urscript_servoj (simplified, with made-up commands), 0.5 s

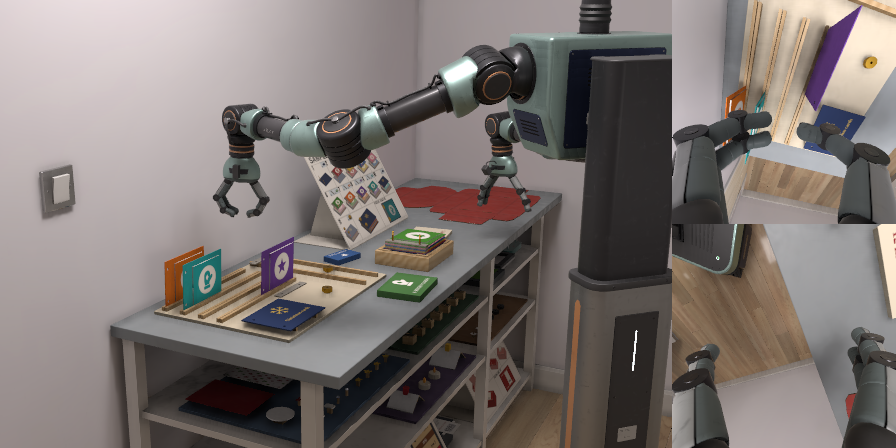R joints 44 -14 52 -15 -99 -16, 613 -120 131, -3 -8 -100, 91 41 -6, 126, tips 0 -81 142, 12 80 143, -12 80 143. L joints 20 62 61 55 -93 31, 432 689 210, 2 3 -100, -55 -84 -4, 24, tips 0 21 130, 12 -20 130, -12 -20 131. Torso joints 816. Base. Camera -1553 1097 741, 92 -30 -26, -31 -95 0
right: servoj([0.7609, -0.2515, 0.9062, -0.2557, -1.7227, -0.2799])
right: rq_move(0)
right: set_thumb([0.000, -0.081, 0.142])
right: set_index([0.012, 0.080, 0.143])
right: set_middle([-0.012, 0.080, 0.143])
left: servoj([0.3578, 1.0821, 1.0603, 0.9614, -1.6280, 0.5422])
left: rq_move(206)
left: set_thumb([0.000, 0.021, 0.130])
left: set_index([0.012, -0.020, 0.130])
left: set_middle([-0.012, -0.020, 0.131])
set_torso([0.816])
set_base([0.000, 0.000, 0.0000])

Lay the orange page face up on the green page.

right: servoj([0.7517, -0.2573, 0.9254, -0.2638, -1.7311, -0.2810])
right: set_thumb([0.000, -0.080, 0.143])
left: servoj([0.3489, 1.0900, 1.0588, 0.9744, -1.6213, 0.5394])
left: rq_move(207)
left: set_thumb([0.000, 0.022, 0.130])
set_base([-0.044, 0.054, -0.0638])
